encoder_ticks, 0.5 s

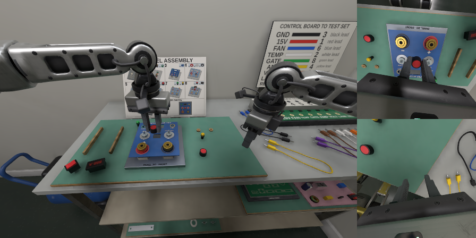R joints 91 61 -82 115 -86 98 14, 394 -255 79, 0 0 -100, 65 -76 0, 42. L joints 107 26 -96 98 -74 89 -118, 425 65 118, 0 0 -100, 16 99 0, 25. Torso joints 329. Base. Camera 127 -4 376, 80 -4 -60, -4 -100 0
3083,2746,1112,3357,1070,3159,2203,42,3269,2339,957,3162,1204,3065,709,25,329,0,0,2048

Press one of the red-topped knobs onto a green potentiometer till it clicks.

3083,2745,1111,3357,1070,3160,2203,42,3248,2402,945,3146,1174,3068,631,16,329,0,0,2048
